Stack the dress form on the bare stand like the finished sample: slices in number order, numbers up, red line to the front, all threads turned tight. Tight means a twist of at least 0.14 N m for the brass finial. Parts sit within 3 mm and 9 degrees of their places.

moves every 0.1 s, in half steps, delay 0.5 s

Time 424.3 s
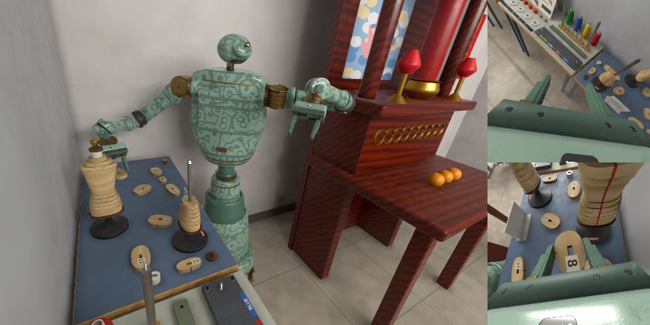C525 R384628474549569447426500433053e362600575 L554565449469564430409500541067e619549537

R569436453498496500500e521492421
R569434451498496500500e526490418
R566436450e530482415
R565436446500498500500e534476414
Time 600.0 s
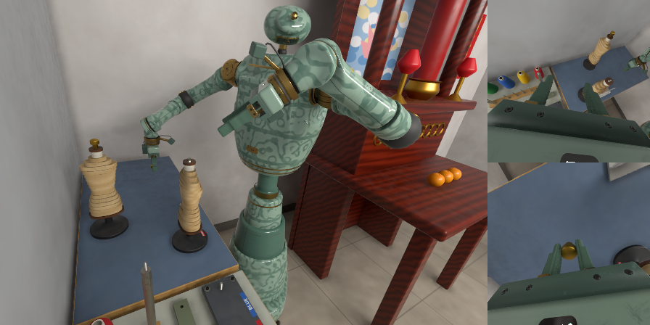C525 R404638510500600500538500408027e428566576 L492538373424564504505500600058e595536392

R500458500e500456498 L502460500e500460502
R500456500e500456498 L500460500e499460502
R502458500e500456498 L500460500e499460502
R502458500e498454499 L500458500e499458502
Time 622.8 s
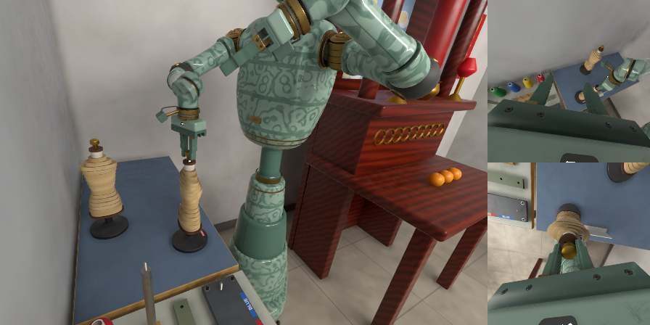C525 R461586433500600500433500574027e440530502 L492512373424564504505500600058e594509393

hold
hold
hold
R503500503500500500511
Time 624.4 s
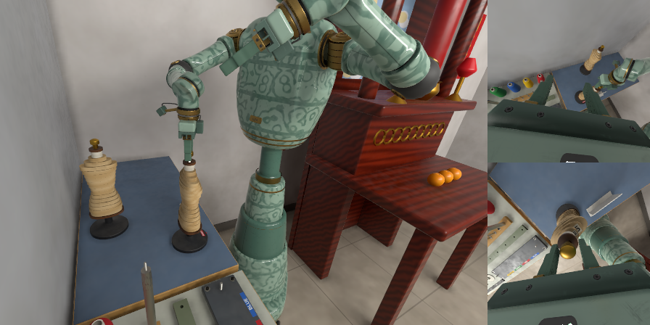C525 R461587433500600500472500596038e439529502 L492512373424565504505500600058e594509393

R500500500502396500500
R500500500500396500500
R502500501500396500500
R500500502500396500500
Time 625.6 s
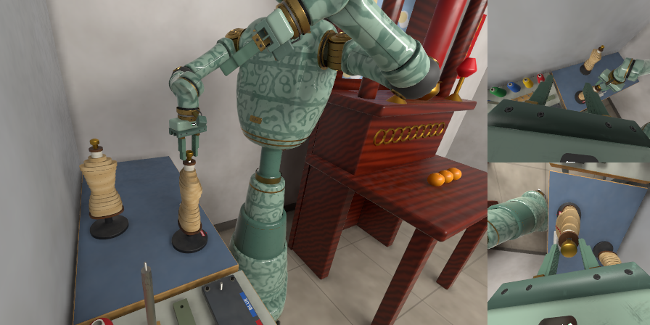C525 R461586433500600500453500412038e442535503 L492512373424565504505500600058e594509393

R500500502500394500500
R500500502500394500500
R500498502500396498500
R500498500500398498500
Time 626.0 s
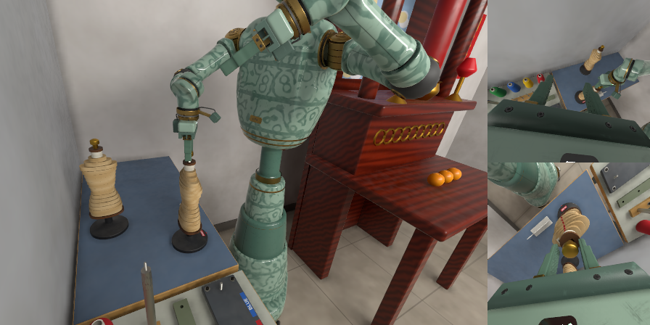C525 R461587433500600500529500404038e443536503 L492512373424565504505500600058e594509393

R500500500500396500500e508512500
R500500502500418500500
R500500502500460500500
hold
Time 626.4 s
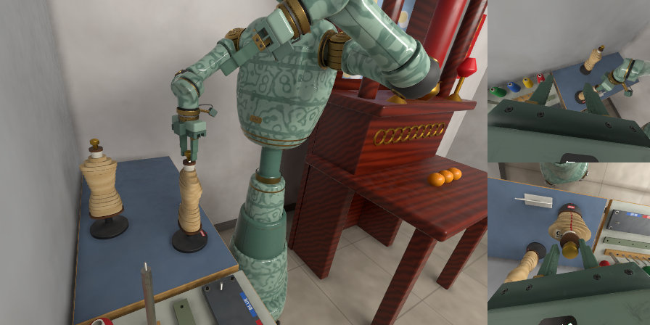C525 R461586433500600501588500453038e444537503 L492512373424565504505500600058e594509393

R500500500500500500500
hold
hold
R502498501500500500486
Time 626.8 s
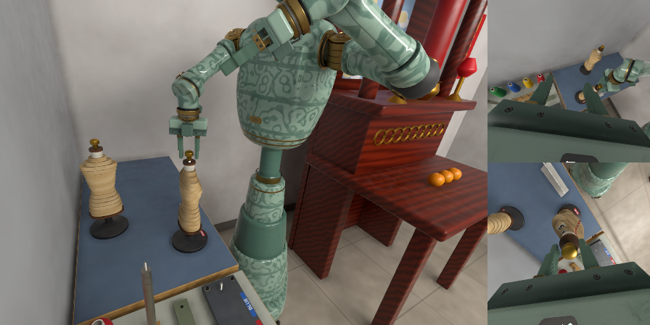C525 R461586433500600500599500517038e445539503 L492512373424565504505500600058e594509393

hold
hold
hold
R499500502500524500496
R499500502500566500500
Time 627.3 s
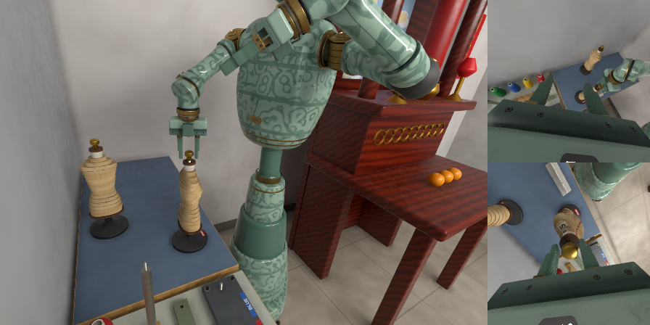C525 R461586433500600501598500518036e445538503 L492512373424564504505500600058e594509393

R499500502500594500500
R498500500500604500500
R498500500500606502500
R496500501500606502500
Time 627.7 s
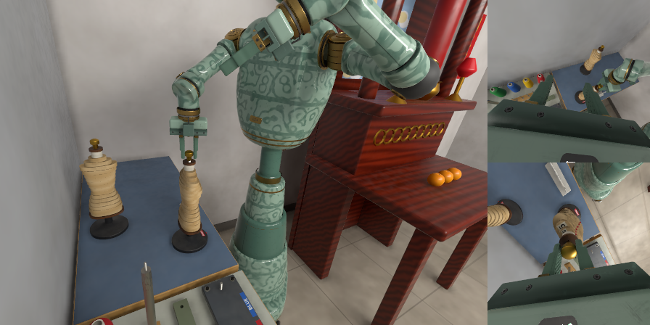C525 R461586433500600501599500511027e445538503 L492512373424564504505500600058e594509393

R496500501500604502500e497498505
R497500503500606502500
R497500503500606502500
R495500503500604502500
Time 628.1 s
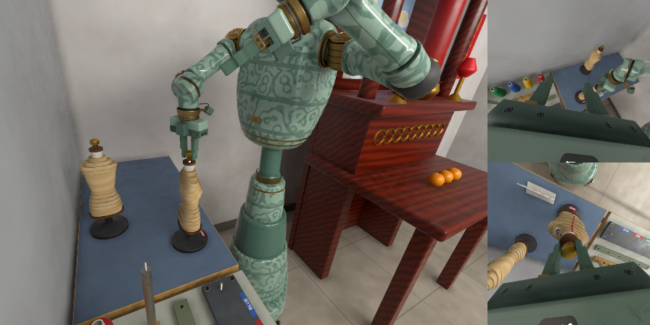C525 R462586433501600500581500441027e444537503 L492512373424564504505500600058e594509393

R495500503500606502500
R497500503500606502500
R497500503500606502500
R497500505500606500500e498498500
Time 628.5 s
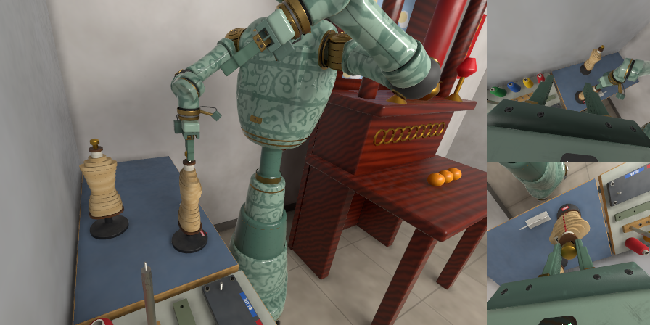C525 R462587433501600500515500401027e443536503 L492512373424564504505500600058e594509393

R497500505500606500500
R497500505500606500500
R497500505500604500500
R499500504500604502500
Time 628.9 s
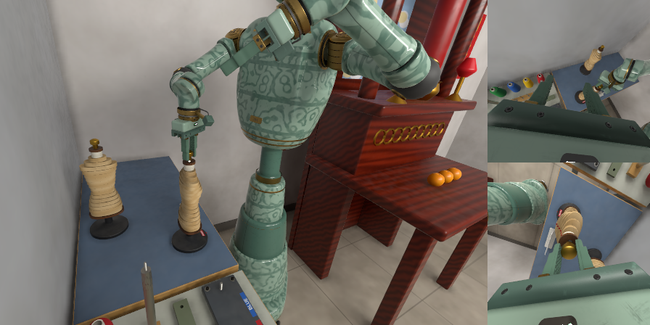C525 R462587433500600500441500420027e442534503 L492512373424564504505500600058e594509393

R499500504500606502500
R499500504500606500500
R499500504500606500500
R499500504500606500500e498498499
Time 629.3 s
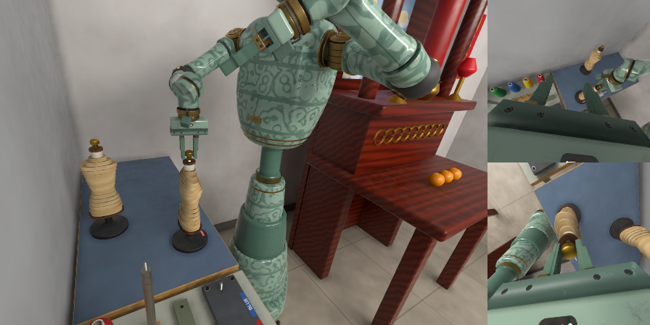C525 R461586433500600499401500485027e441533503 L492512373424564504505500600058e594509393

R501500506500604500500
R501500506500606500500
R501500504500606500500
R501500504500604500500
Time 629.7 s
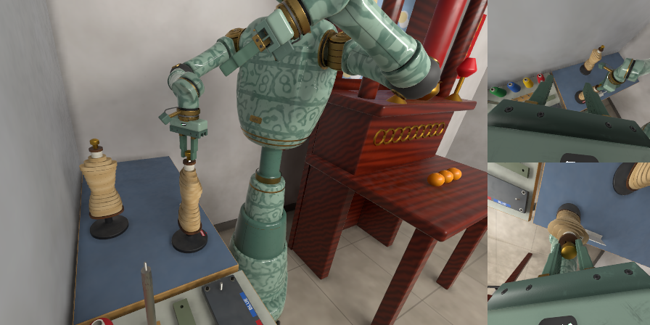C525 R461587433500600499420500560027e440531502 L492512373424565504505500600058e594509393

R501500504500582500500
R501500504500540500500
hold
hold
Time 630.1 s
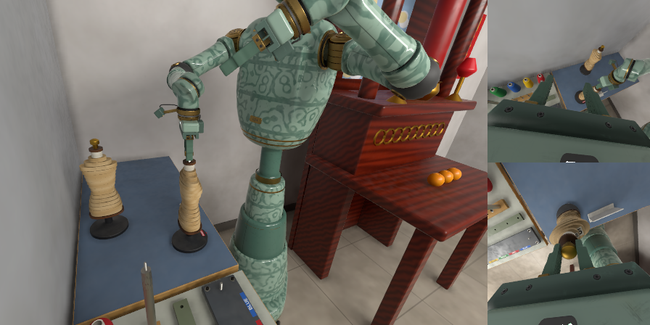C525 R461587433500600500486500599027e439530502 L492512373424565504505500600058e594509393

R501500504500500500511
hold
hold
hold
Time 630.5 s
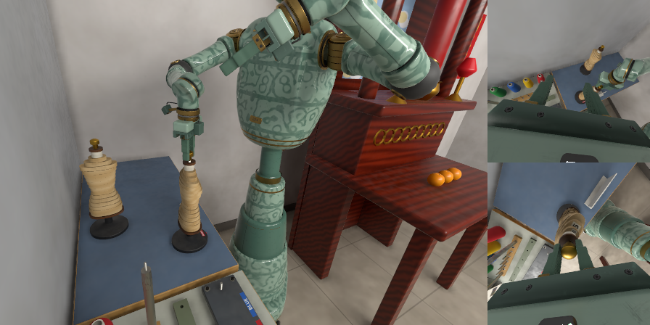C525 R461587433500600500523500597027e439528502 L492512373424564504505500600058e594509393

R502498500500492500500
R502498500500454500500
R502500501500416500500
R500500502500398500500
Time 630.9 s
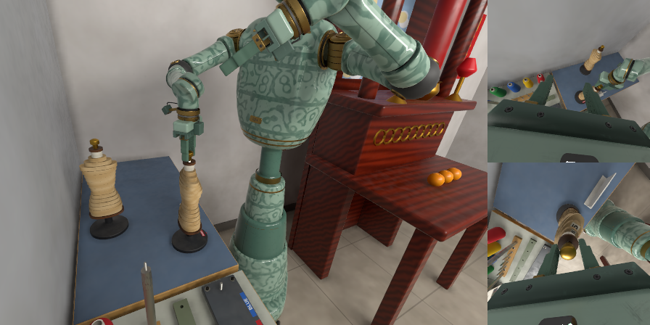C525 R461587433500600500523500597038e439528502 L492512373424565504505500600058e594509393

R500500502500394500500e507514503
R500500500502394500500
R500500500502394500500
R500498502500394500500
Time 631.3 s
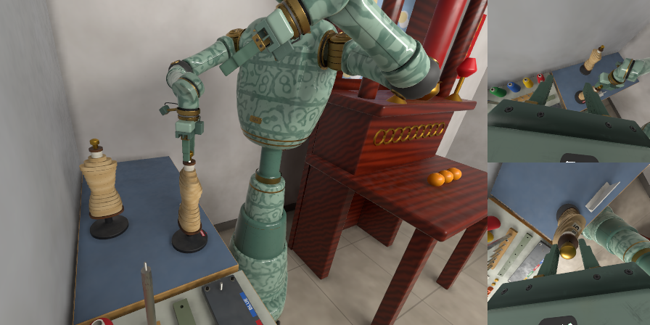C525 R461587433500600500491500600038e439529502 L492512373424565504505500600058e594509393

R500500502500394500500
R500500502500396500500
R500498500500394500500
R500498500500392500500
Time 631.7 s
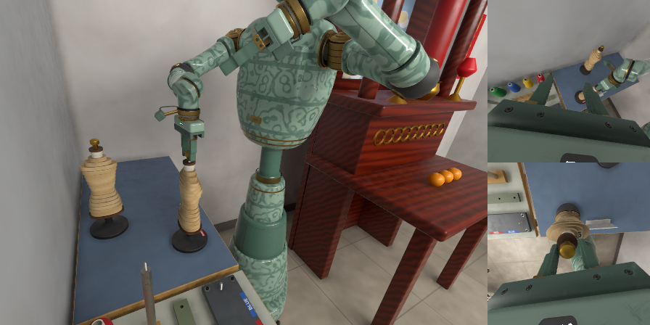C525 R461587433500600500423500564038e440531502 L492512373424564504505500600058e594509393

R500500500502394500500e508512500
R500500502500394500500
R500500502500394500500
R500498500500396500500
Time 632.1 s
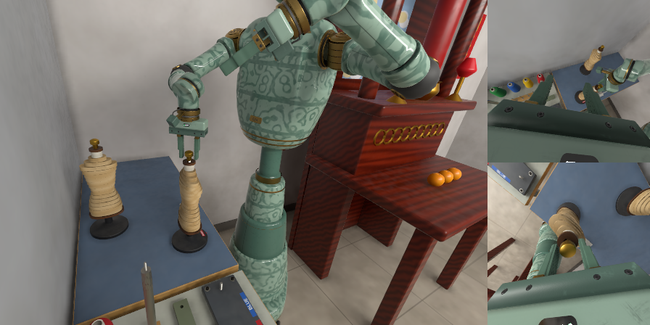C525 R461587433500600499401500489038e441533503 L492512373424565504505500600058e594509393

R502500500500396500500
R500500502500394500500
R500500502500394500500
R500500502500394500500
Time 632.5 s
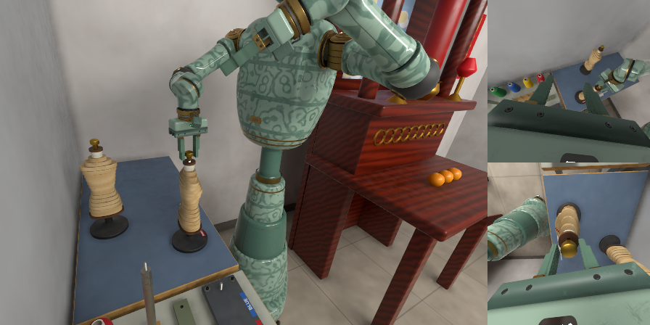C525 R461587433500600500438500421038e442535503 L492512373424565504505500600058e594509393

R500498500500394500500
R500498500500394500500
R500500500500394500500e508510500
R500500502500396500500
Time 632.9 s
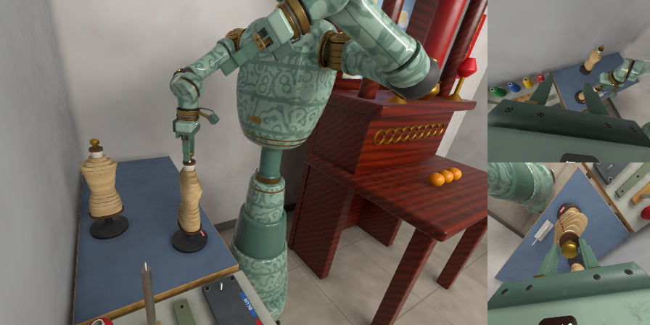C525 R461587433500600500512500401038e443536503 L492512373424564504505500600058e594509393

R500500502500396500500
R500498502500394500500
R500498500500402500500
R500500500500438498500
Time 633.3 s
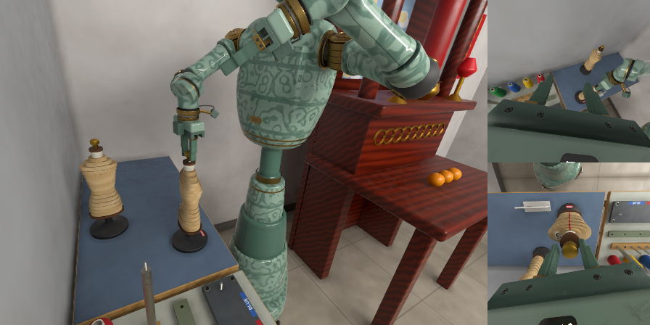C525 R461587433500600500580500440038e444537503 L492512373424565504505500600058e594509393

hold
R500498502500498500500
R500498502
R500500500500500500462
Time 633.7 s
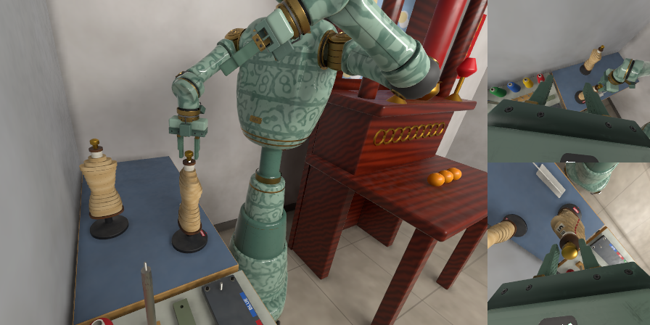C525 R461587433500600500599500513038e444538503 L492512373424565504505500600058e594509393

R500500500
hold
hold
R500498500500508500500
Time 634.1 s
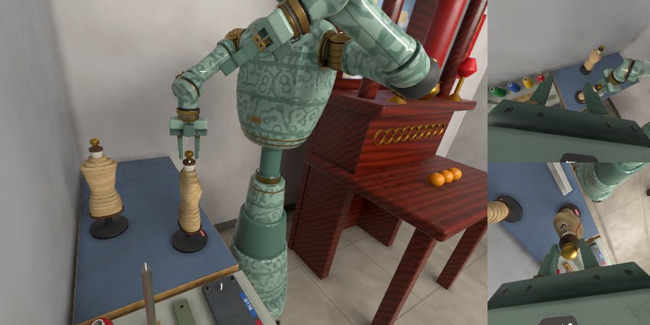C525 R461587433500600500598500522038e444538503 L492512373424565504505500600058e594509393

R500498500500544500500
R500498500500584500500
R498498500500604502500e500500500
R498498500500608502500
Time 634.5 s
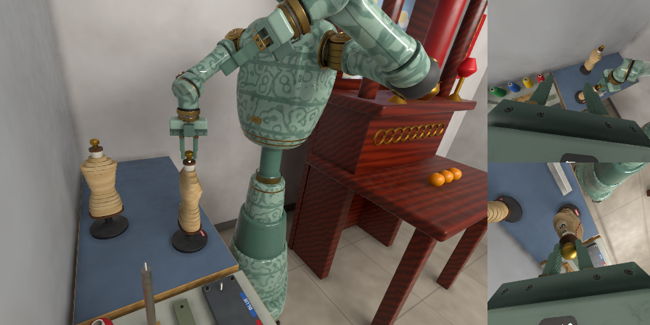C525 R461587433500600500598500522027e445538503 L492512373424564504505500600058e594509393

R498498500500608502500
R496498501500606502500
R496498501500608502500
R497498503500608502500
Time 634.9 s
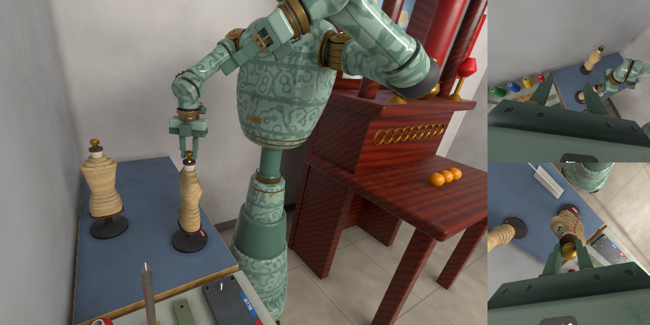C525 R462587433501600500596500471027e444538503 L492512373424564504505500600058e594509393

R495498503500608502500
R495500503500606502500
R497500503500606502500e500496498
R497500503502606501500
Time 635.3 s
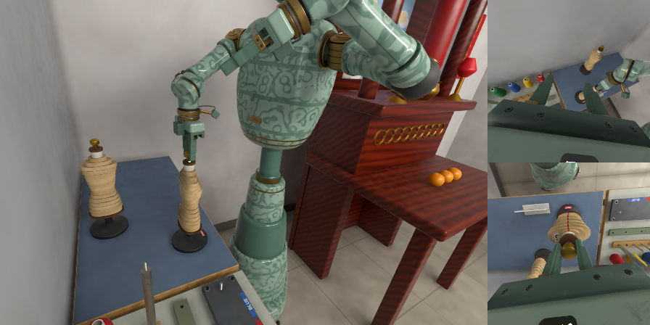C525 R462587433501600500546499411027e443537503 L492512373424564504505500600058e594509393

R497500505502608501500
R497500505500608502500
R497500505500606500500
R497502505500606500500
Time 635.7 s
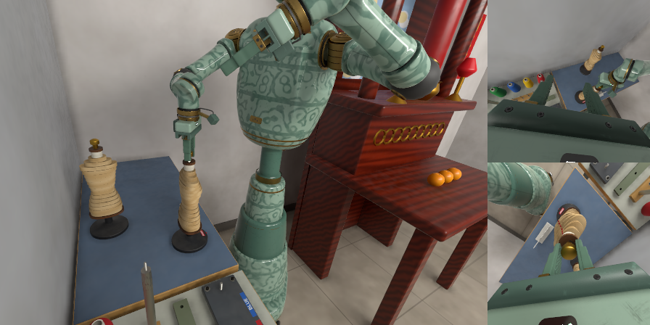C525 R462587433501600499468499405027e442536503 L492512373424564504505500600058e594509393

R497502505500606500500
R497504507502608500500e500500500
R499504506502606501500
R499506506500606502500
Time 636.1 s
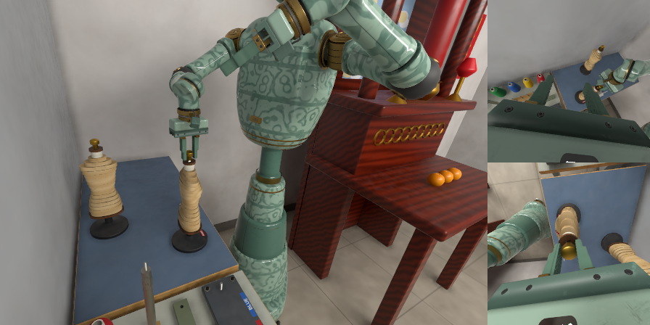C525 R462587432500600499410500457027e441534503 L492512373424564504505500600058e594509393

R499506506500606500500
R499508506502604500500
R501508506502584500500
R502508508502564500500
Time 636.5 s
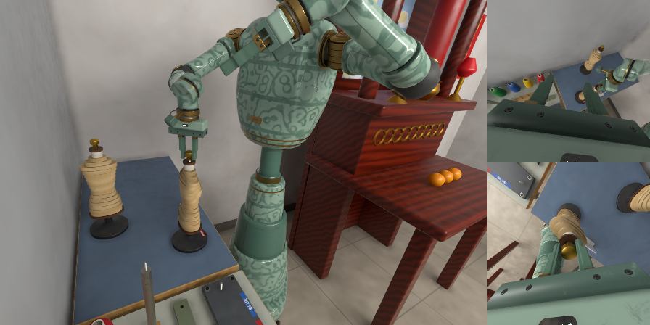C525 R461587432500600499406500535027e441533503 L492512373424564504505500600058e594509393

R502506508500556500500
R502506508500554500500
R503506505502554500500
R503506505502554500500
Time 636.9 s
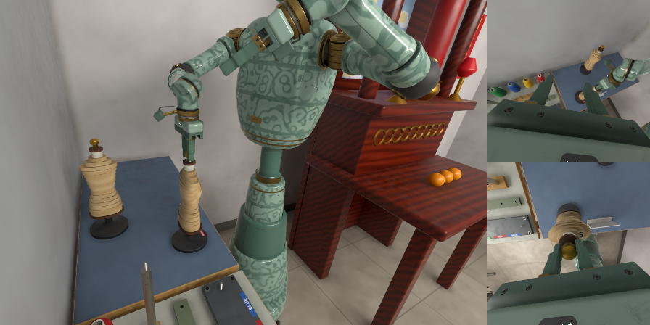C525 R461587432500600499454500589027e440531502 L492512373424564504505500600058e594509393

R503506505500554500500
R501506504500552500500
R501506504502534500500
R499506504
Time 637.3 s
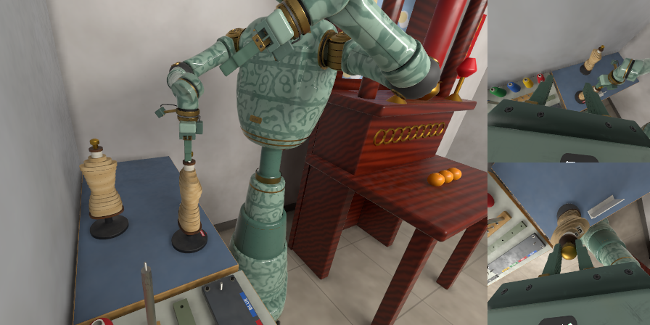C525 R461587433500600500492500600027e440530502 L492512373424565504505500600058e594509393

hold
hold
R499506504502502500528
hold
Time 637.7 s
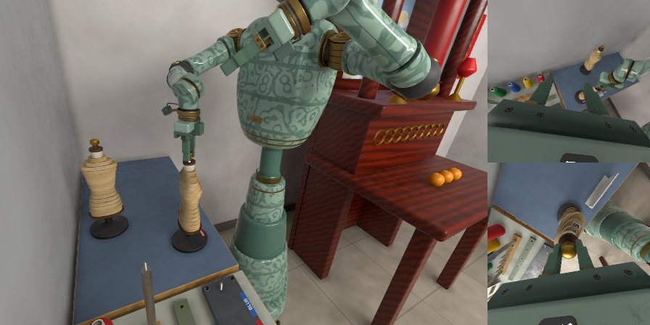C525 R461587433500600499525501597027e439529502 L492512373424564504505500600058e594509393

hold
hold
R503482503500494502500
R502452510500486500500e486484503
R504432528500478500500
